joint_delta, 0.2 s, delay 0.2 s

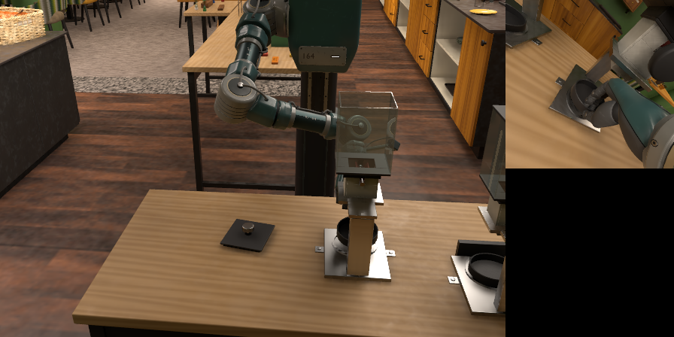R joints 66 5 -111 102 17 -88 110, 437 143 57, 14 1 -99, 99 4 14, 0, tips 15 39 124, 24 54 126, 6 55 125, -10 43 56, -22 41 51. Torso joints 758. Base. Camera 1563 112 749, -88 -18 -45, -19 98 -2

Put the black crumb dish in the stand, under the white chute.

R492511489498473516510501t502513495i498492497m499494497r500500500l500500500 B500500500
